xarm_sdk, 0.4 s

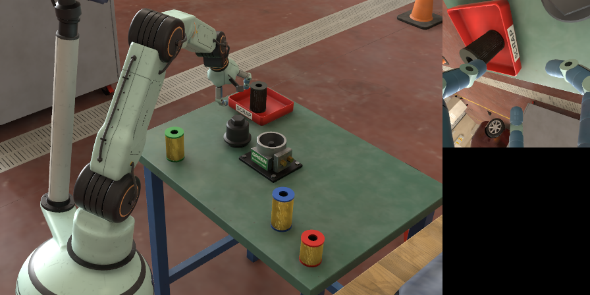R 482 371 137, 43 32 -84, -85 46 -26, 77, tips 0 -47 146, 40 23 146, -40 24 146. Base. Camera -329 -1141 1131, 37 73 -58, 89 -46 0
arm.set_servo_cartesian([482.5, 370.7, 136.5, -162.8, 27.8, -110.3])
arm.set_gripper_position(463)
arm.move_thumb(0.0, -47.1, 146.0)
arm.move_index(40.2, 23.4, 146.3)
arm.move_middle(-40.2, 23.6, 146.2)
base.move(0.0, 0.0, 0.0)

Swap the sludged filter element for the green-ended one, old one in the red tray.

arm.set_servo_cartesian([386.8, 339.0, 144.1, -162.4, 27.8, -106.8])
arm.set_gripper_position(467)
arm.move_thumb(0.0, -47.3, 146.1)
arm.move_index(40.6, 23.9, 146.4)
arm.move_middle(-40.4, 23.8, 146.2)
base.move(-0.1, 0.0, 0.0)
